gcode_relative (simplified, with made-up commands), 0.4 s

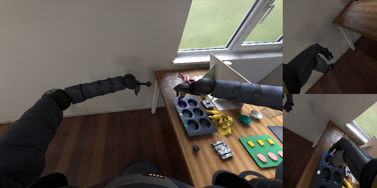R 515 -241 170, 1 1 -100, 100 4 1, 6, tips 15 32 125, 16 62 126, 6 44 75, -10 40 66, -21 39 59. L 599 32 124, 0 0 -100, -99 14 0, 17, tips 15 -31 124, 24 -62 125, 6 -63 125, -10 -40 66, -22 -39 59. Base. Head 0 49. Camera 128 0 639, 66 0 -75, 0 -100 0

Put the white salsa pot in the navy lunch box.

T1 G91 G1 X37.9 Y-84.2 Z-0.4 A0.1 B0.2 C-21.7 S6.6
T2 G91 G1 X0.0 Y0.0 Z0.0 A0.0 B0.0 C0.0 S17.1
